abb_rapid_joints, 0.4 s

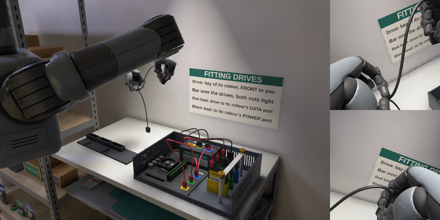R joints 105 31 -92 91 64 -51 95, 628 173 371, 6 29 -96, 98 14 10, 1, tips 16 40 123, 25 59 124, 6 58 124, -13 42 57. L joints 13 34 1 126 30 -90 45, 565 286 303, 16 -28 -95, -96 -28 -7, 0, tips 18 -38 108, 24 -51 109, 6 -45 65, -13 -42 58. Torso joints 712. Base. Camera 10 -790 636, 51 79 -34, 83 -55 -3
T_ROB_R: MoveAbsJ [104.9,30.8,-92.0,91.0,63.8,-51.3,94.8], vmax, fine, tool0;
T_ROB_R: g_MoveTo 1.4;
T_ROB_R: Set_thumb [16.1,40.4,122.5];
T_ROB_R: Set_index [24.6,59.0,124.0];
T_ROB_R: Set_middle [5.6,57.5,124.3];
T_ROB_R: Set_ring [-13.5,42.2,56.8];
T_ROB_L: MoveAbsJ [13.3,34.3,1.1,126.1,29.8,-89.6,45.0], vmax, fine, tool0;
T_ROB_L: g_MoveTo 0.0;
T_ROB_L: Set_thumb [17.6,-37.7,107.8];
T_ROB_L: Set_index [24.3,-51.5,109.2];
T_ROB_L: Set_middle [5.6,-44.9,65.1];
T_ROB_L: Set_ring [-13.5,-42.4,57.6];
Set_torso [712.0];
Set_base [0.0,0.0,0.0];

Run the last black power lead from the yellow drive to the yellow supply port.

T_ROB_R: MoveAbsJ [104.9,30.8,-92.0,91.1,63.7,-51.3,94.9], vmax, fine, tool0;
T_ROB_R: g_MoveTo 0.0;
T_ROB_R: Set_thumb [26.1,83.4,94.5];
T_ROB_R: Set_index [22.6,34.9,112.1];
T_ROB_R: Set_middle [5.6,33.4,109.2];
T_ROB_R: Set_ring [-13.5,43.2,56.8];
T_ROB_L: g_MoveTo 81.2;
T_ROB_L: Set_thumb [17.2,9.3,123.0];
T_ROB_L: Set_index [28.7,-103.6,124.5];
T_ROB_L: Set_middle [5.6,-101.0,125.0];
T_ROB_L: Set_ring [-13.5,-41.4,62.6];
